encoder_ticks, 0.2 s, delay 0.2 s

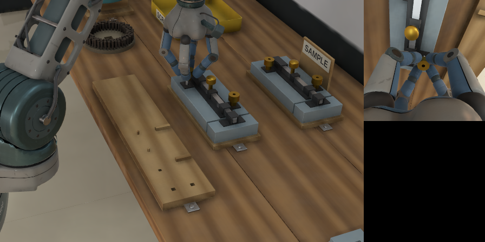R joints 2 -46 36 75 0 69 -116, 558 319 64, 0 0 -100, -94 34 0, 18, tips 0 -20 157, 17 0 157, 0 17 157, -20 0 157. Torso joints 508. Base. Camera 335 -836 730, 15 81 -57, 99 -16 3
2072,1521,2457,2898,2043,2836,731,18,0,-20,157,17,0,157,0,17,157,-20,0,157,508,0,0,2048

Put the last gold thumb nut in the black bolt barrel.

2064,1525,2458,2904,2057,2830,792,3,0,-13,154,5,-1,151,1,4,151,-8,-1,152,508,0,0,2048
